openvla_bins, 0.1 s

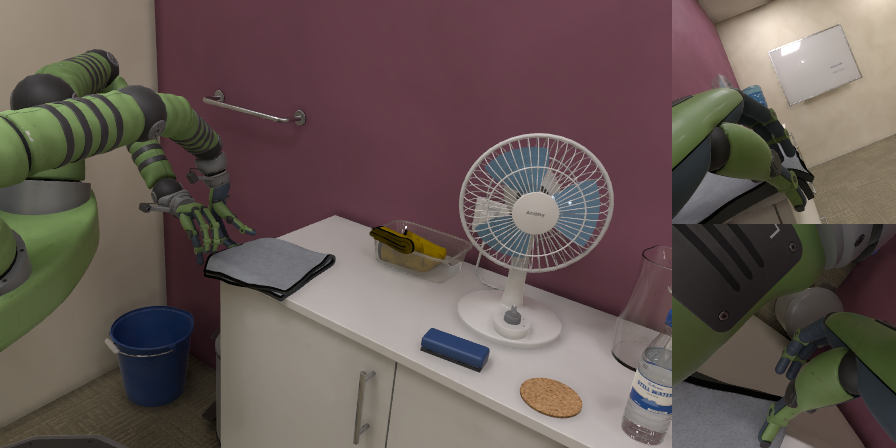R -228 37 1519, 67 73 -12, -49 56 67, 60, tips 14 3 145, 23 78 144, 6 78 144. L -304 68 1397, 34 88 -33, -57 48 67, 39, tips 14 -14 146, 23 -68 144, 6 -68 144. Camera 1429, 7 -92 -38

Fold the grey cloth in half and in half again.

133 131 125 128 128 128 138 128 128 128 128 128 128 128 128 128 130 130 126 128 128 128 87 128 128 128 128 128 128 128 128 128
